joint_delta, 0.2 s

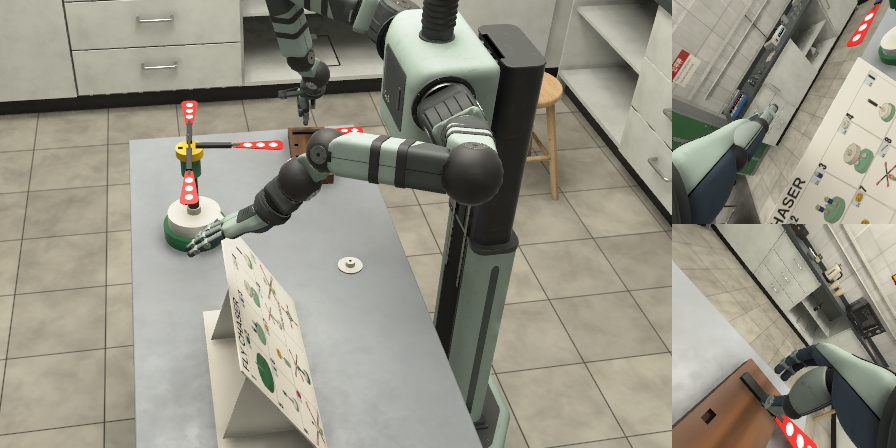R joints 108 35 -24 122 21 38 64, 208 -520 79, -1 1 -100, -4 -100 -1, 30, tips 13 18 105, 20 61 106, 5 61 105, -8 34 56. L joints 152 69 32 120 50 2 -59, 470 312 320, 1 0 -100, -96 27 0, 25, tips 47 -87 62, 23 -120 82, 3 -129 85, -15 -122 82. Torso joints 809. Base. Camera 588 1469 1292, -19 -77 -61, -98 21 4

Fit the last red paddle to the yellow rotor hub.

R478504515482504499506501t500500500i500500500m500500500r500500500 L500500500500500500500499t500500500i500500500m500500500r500501500 B500500500
